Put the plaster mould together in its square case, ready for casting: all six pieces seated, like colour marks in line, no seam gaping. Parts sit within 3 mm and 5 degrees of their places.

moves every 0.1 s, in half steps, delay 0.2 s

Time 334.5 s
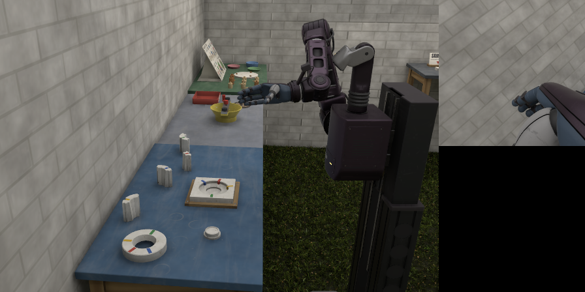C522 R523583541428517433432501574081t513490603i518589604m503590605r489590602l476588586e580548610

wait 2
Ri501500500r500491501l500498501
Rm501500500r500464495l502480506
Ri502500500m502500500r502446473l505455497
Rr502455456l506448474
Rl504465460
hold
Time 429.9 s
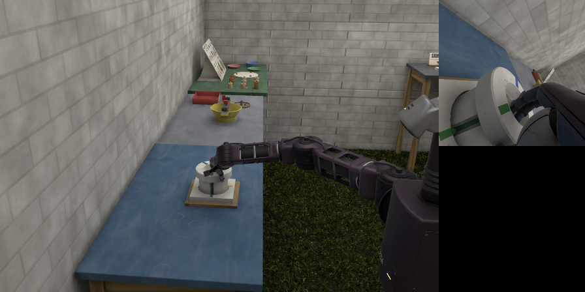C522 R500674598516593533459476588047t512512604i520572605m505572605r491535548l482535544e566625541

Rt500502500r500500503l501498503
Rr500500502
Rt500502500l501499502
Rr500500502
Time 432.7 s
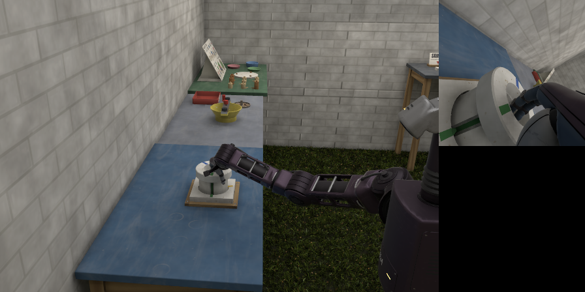C522 R500674598516593533459476588054t513507604i520573606m505572606r491534556l482533550e561652530

Re474512467
Re471508466
Re471504466
Re471500466
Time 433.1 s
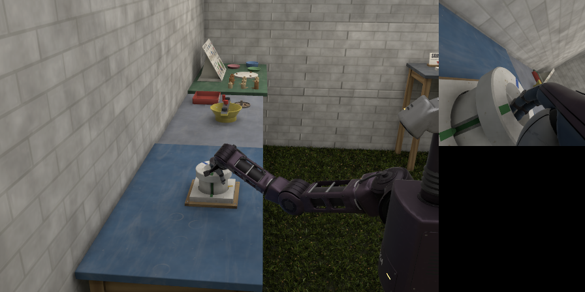C522 R499674598516593533459476588054t513507604i520573606m505572606r491534556l482533550e555655523

R502490499e473492472
R503478498e480488484
R506462494
R508450490
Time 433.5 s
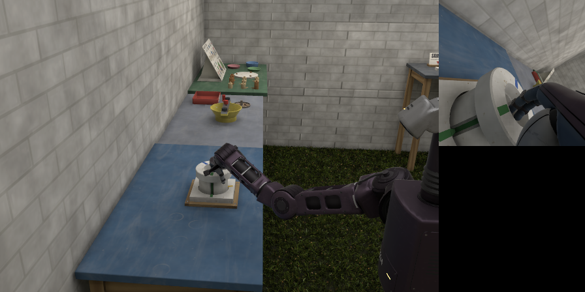C522 R500672598516593533459476588054t513507604i520573606m505572606r491534556l482533550e550654517

R518444479e490500488
R530442462e483514466
R543444449e477520446
R551444442e467510433
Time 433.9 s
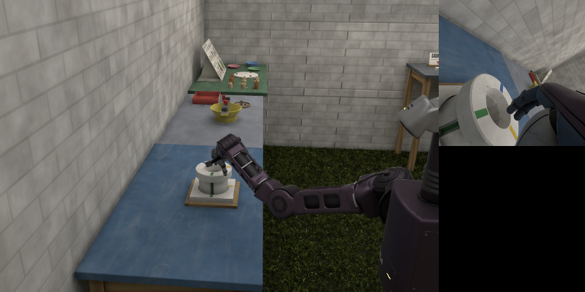C522 R504660592516593533459475588054t513507604i520573606m505572606r491534556l482533550e547654514

R552446444e465498430
R546454450e467486436
R536464460e473482451
R525476472e481484467
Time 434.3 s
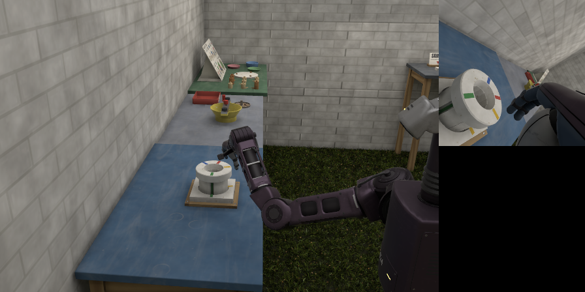C522 R514650582516593533459475588054t513507604i520573606m505572606r491534556l482533550e540654500

R515484483e488490481
R506492491
hold
hold
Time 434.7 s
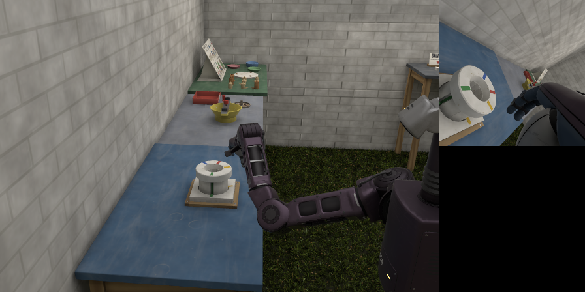C522 R516647579516593533459476588054t513507604i520573606m505572606r491534556l482533550e538652495

hold
hold
hold
hold
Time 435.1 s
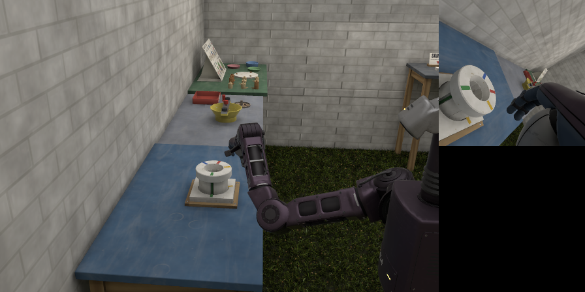C522 R516647579516593533459476588054t513507604i520573606m505572606r491534556l482533550e538652495

hold
hold
hold
hold
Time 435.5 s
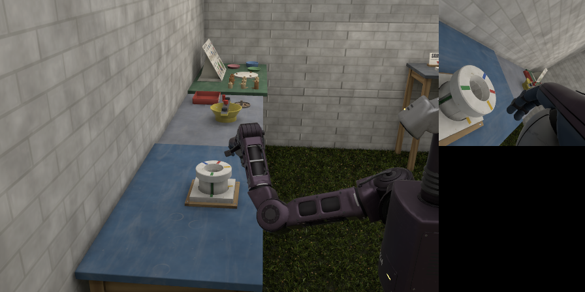C522 R516647579516593533459476588054t513507604i520573606m505572606r491534556l482533550e538652495

done
